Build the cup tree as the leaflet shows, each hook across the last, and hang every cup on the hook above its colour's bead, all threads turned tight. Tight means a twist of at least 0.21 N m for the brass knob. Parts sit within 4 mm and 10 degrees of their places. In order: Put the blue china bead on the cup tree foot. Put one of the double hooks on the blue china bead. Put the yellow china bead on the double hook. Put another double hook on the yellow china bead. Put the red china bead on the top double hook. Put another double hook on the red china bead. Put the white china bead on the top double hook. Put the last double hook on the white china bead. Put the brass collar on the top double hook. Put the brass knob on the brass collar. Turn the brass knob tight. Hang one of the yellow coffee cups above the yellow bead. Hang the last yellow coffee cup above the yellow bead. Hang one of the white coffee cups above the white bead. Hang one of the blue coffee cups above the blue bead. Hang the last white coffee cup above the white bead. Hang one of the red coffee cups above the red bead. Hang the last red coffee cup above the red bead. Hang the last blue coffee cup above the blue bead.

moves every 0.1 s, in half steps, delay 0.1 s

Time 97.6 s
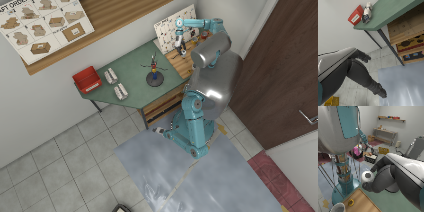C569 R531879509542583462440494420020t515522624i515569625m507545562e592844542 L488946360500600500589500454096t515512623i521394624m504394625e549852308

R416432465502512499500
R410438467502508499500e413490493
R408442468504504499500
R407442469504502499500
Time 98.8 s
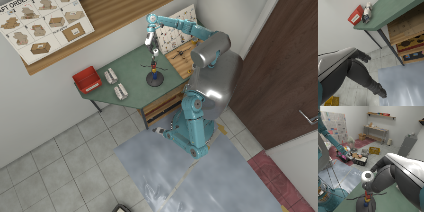C569 R477845489541584464433500425020t515522624i515570625m507545562e538827525 L488946360500600500589500454096t515512623i521394624m504394625e549852309

R482502495501502502500
hold
hold
hold
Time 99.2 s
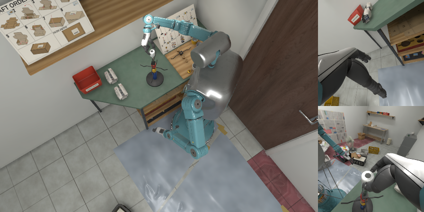C569 R473845488540584464433501426020t515522624i515569625m507545562e536826523 L488946360500600500589500454096t515512623i521394624m504394625e549852309

hold
R500510500
R500520500
R500528500
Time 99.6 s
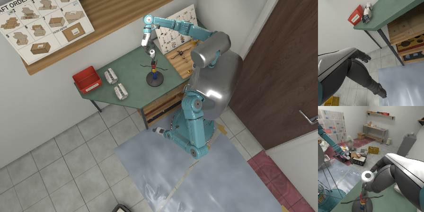C569 R473848488540585464433500426020t515522624i515569625m507545562e536827523 L488946360500600500589500454096t515512623i521394624m504394625e549852309

R500528500
R500530500
R500530500
R500530500502500499500
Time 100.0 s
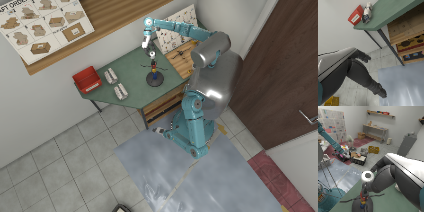C569 R473854488540585464433500426020t515522624i515569625m507545562e537830523 L488946360500600500589500454096t515512623i521394624m504394625e549852309

R500534500
R500544500
R500554500
R500552500
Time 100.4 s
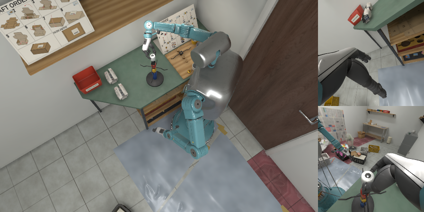C569 R473863488540584465433501426020t515522624i515569625m507545562e538834521 L488946360500600500589500454096t515512623i521394624m504394625e549852309

R500544500
R502532499
R500522500
R500510500
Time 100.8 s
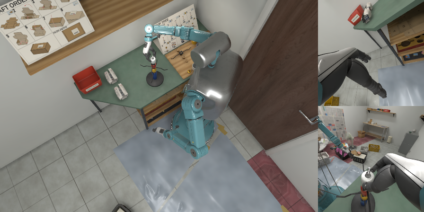C569 R473870488540585465433501426020t515522624i515569625m507545562e538837520 L488946360500600500589500454096t515512623i521394624m504394625e549852309

hold
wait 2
R500500500t501506499i501493499
Rt500501500i500499500
Rt500499500i500501500
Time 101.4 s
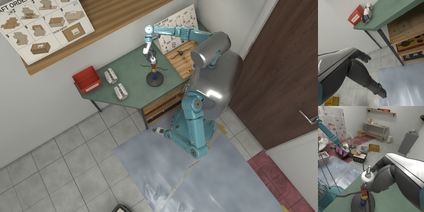C569 R473871488540585465433501426020t515522624i515570626m507545562e539837520 L488946360500600500589500454096t515512623i521394624m504394625e549852309

Rt500498500i500502500
Rt500498500i500502500
Rt500498500i500503500
Rt500497500
Rt500499500i500503500m500499505
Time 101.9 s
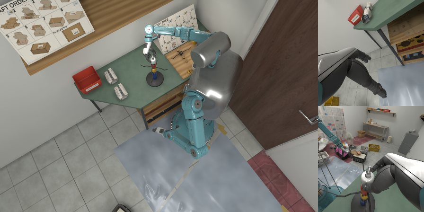C569 R473871488540585465433501426026t515519624i514574626m507545562e538837520 L488946360500600500589500454096t515512623i521394624m504394625e549852309

Rm500498507
Rm499499509
R497494502t501496500i501504500
R491480508t501495500i501505500m500500505
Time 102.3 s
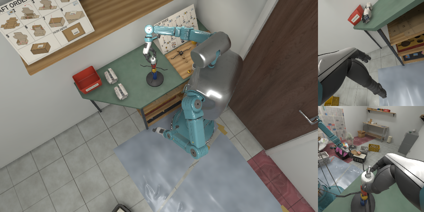C569 R473870488540585465433501426027t515518624i515577626m506543571e538836520 L488946360500600500589500454096t515512623i521394624m504394625e549852309

R483466514
R479456519t500498500m500500502
R480452521498498501500t500504500i500497500
R482450524501498504500t500509499i500492499m500500499
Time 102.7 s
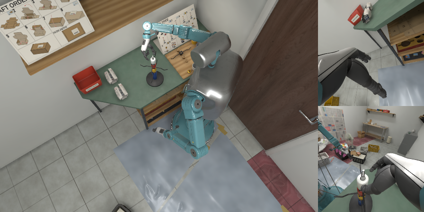C569 R469862492540584465433501426032t515514624i515580626m506543574e534829518 L488946360500600500589500454096t515512623i521394624m504394625e549852309

R493462533499496510500t500501500i500499500m500501500
R511482545501494519500t500505500i500495500m500500499
R533510560501492526500t500497501i500502500m500500501e553522554
R550538570501492531500
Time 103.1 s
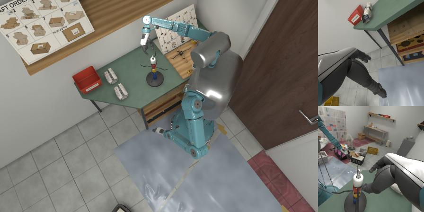C569 R471858501531589467437493423024t515520624i515575625m506543574e537828524 L488946360500600500589500454096t515512623i521394624m504394625e549852309

R561556570501494531500
R565562565504494531500t500499500
R569564560507496532500
R571564556511498534500
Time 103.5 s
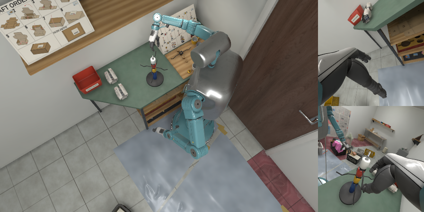C569 R483871515511595470443481420028t515517625i515577625m506543574e557839535 L488946360500600500589500454096t515512623i521394624m504394625e549852309

R576566552513500534500
R578566548517502532500
R578566544520504530500
R577566542522504529500e620506511
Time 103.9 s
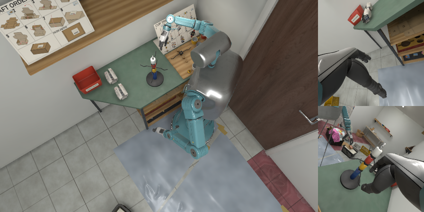C569 R498885526487597482447478418028t515517625i515577625m506543574e583847539 L488946360500600500589500454096t515512623i521394624m504394625e549852309

R577566542524504525500
R578566544526504524500
R575568543525504522500
R574572542525506519500
